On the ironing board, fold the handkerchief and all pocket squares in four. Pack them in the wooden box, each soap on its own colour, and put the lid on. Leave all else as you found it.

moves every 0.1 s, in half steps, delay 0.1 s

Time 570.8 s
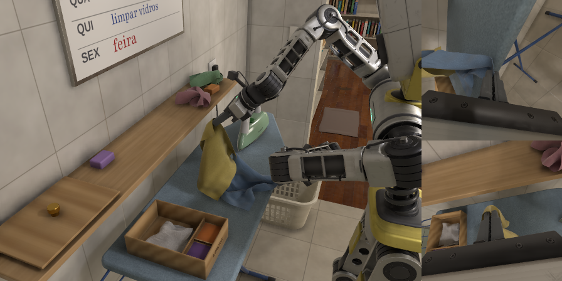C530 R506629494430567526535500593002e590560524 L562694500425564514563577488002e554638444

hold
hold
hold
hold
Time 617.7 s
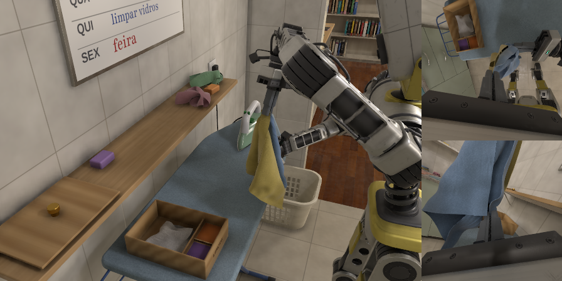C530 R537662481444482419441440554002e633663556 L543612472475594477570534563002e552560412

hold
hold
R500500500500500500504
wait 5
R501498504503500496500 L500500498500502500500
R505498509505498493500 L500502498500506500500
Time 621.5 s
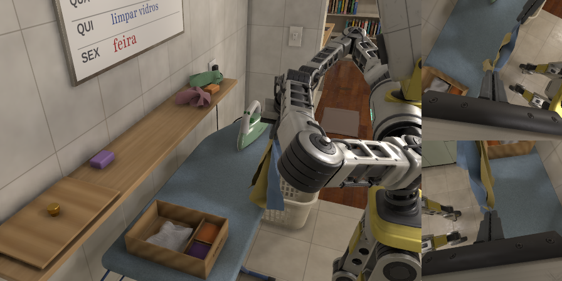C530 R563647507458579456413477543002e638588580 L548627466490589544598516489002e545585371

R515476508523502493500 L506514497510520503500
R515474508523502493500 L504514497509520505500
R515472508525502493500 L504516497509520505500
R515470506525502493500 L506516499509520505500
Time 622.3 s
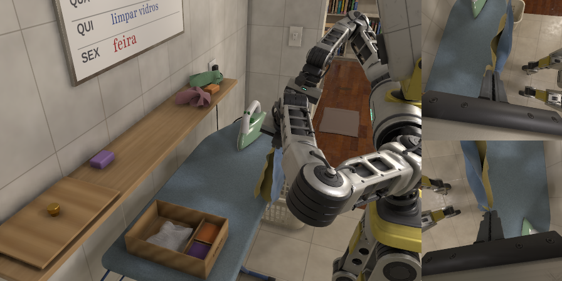C530 R569636510466593488412472538002e633573573 L551634465498582558590526465002e548595362

R504492503504500499500 L502504500
hold
L500500500
hold
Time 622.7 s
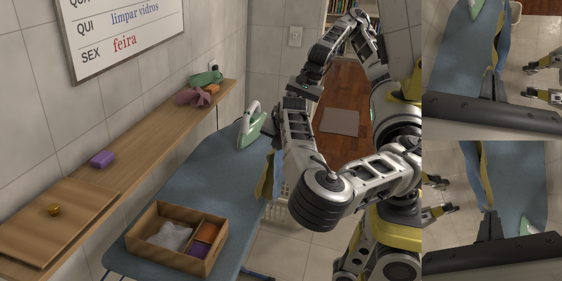C530 R570634511467594491411472537002e632570571 L551634465500580559589528463002e548597361

hold
hold
hold
hold
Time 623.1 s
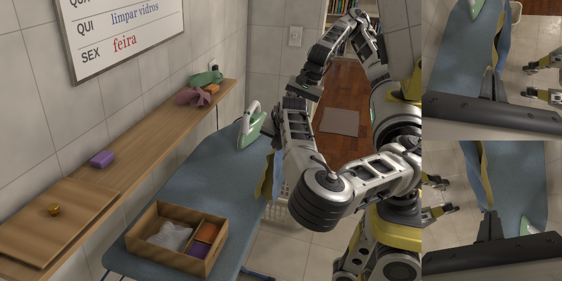C530 R570634511467594491411472537002e632570571 L551634465500580559589528463002e548597361

hold
hold
hold
hold
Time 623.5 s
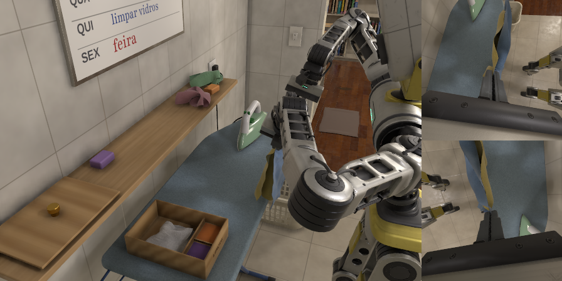C530 R570634511467594491411472537002e632570571 L551634465500580559589528463002e548597361

hold
L500500500498500500500
R500500500498500498500 L500502500494498499500
R502500500499500496500 L500504498490498499500
R502500500497500496500 L502504498488498498500
R502500498497500496500 L502504498488498498500
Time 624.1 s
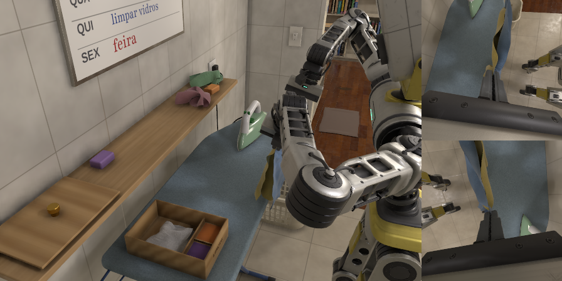C530 R570634511468594490411474537002e632571572 L551635465500583556589526463002e547596362

R502500500497500494500 L502504498488498498500
R504498501497498494500 L503506496486498500500
R504498501495498495500 L503506496486496500500
R504500501495500495500 L502504498486498498500
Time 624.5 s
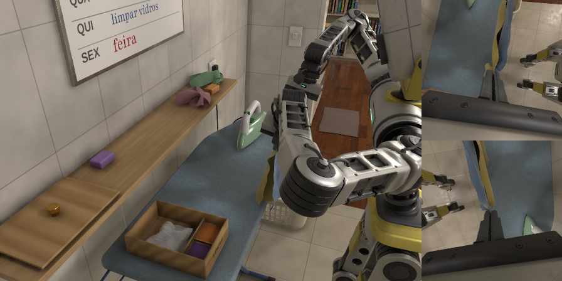C530 R571634510472595488410479538002e632572572 L551636464499588548590521462002e545593367

R502500500497500494500 L502504498486498498500e493480523
R502500500497500494500 L500504498486498498500
R502500500497500496500 L502504498488498498500
R502500500496500497500 L502504498490498499500
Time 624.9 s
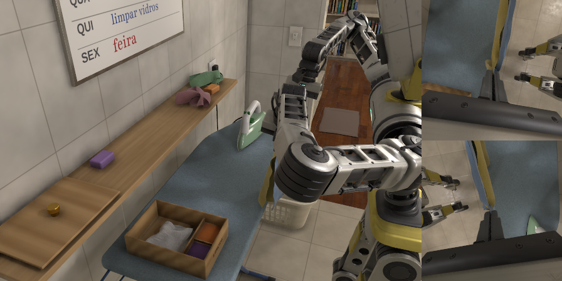C530 R571634511476596485409484538002e632573573 L552637464499592538591516461002e543590371

R502498500498500498500 L500502498494498499500
hold
L500500500498500500500
hold
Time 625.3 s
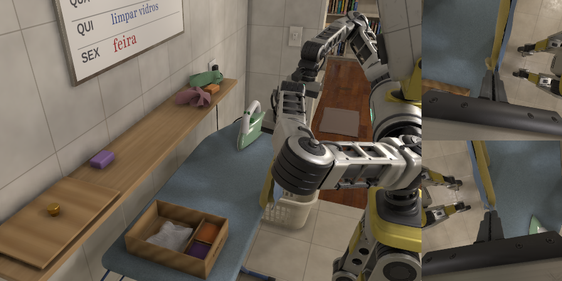C530 R572634511478596483409486538002e632573573 L552637464499594534591514462002e543588374

hold
hold
hold
hold
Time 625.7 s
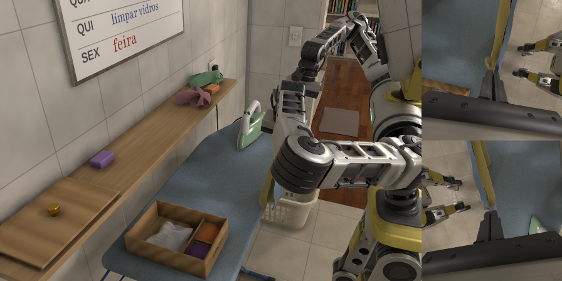C530 R572634511478596483409486538002e632573573 L552637464500594533591514462002e543588374

hold
R508502497497500494500 L509502495499500494500
R517502494495500489500 L517502492497500490500
R523504491494500483500e496498497 L524504489494500483500
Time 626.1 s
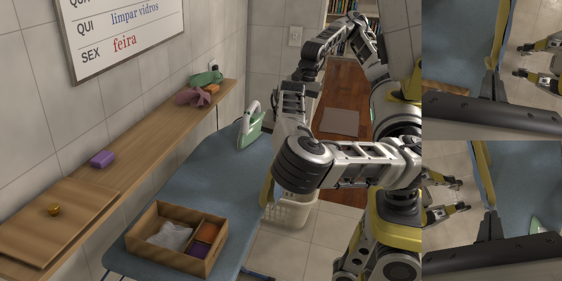C530 R572634510479596482408488538002e632573573 L553637463501594533592512462002e543588374

R528508490491500479500e496498497 L530508490493500479500
R521512493492500481500e492504501 L521514491492502481500
R513518496494500485500e490508503 L511520495494502487500
R506528499 L506530499497500494500
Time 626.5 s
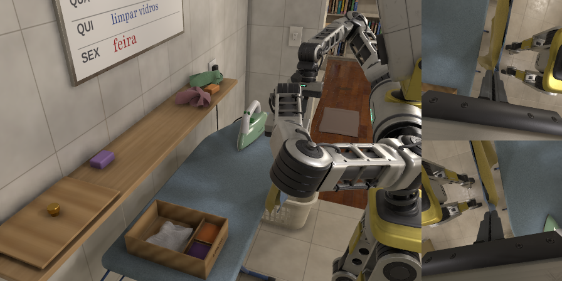C530 R577636508492597477408502539002e631574573 L558639461514595528592498461002e542590374

R502536500 L502536500
R500542500502500502500 L500542500502500502500
R500546500501500506500 L498546500501500504500
R498544500503500508500 L498544500503500506500
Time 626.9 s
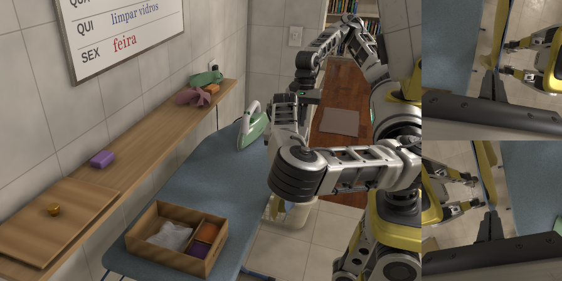C530 R578643508495597476408505539002e629576574 L558647461516595527592496461002e541594375

R498540502505500509500 L498540502505500511500e500508498
R492538503505500511500 L494538503504500513500
R485536504506500515500e491522509 L485534504506500515500
R481534508506500517500 L479532507506500517500
